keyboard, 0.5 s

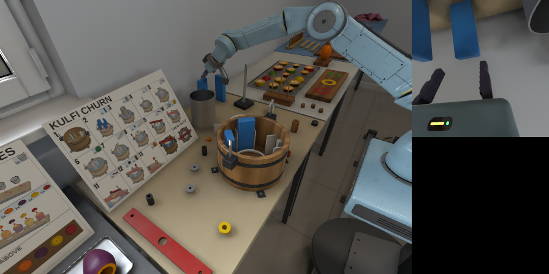R -31 394 936, -51 77 37, -60 -1 -80, 71. Base. Camera 564, -4 62 78, 100 6 0

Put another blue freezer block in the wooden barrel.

> a9 f14 w7
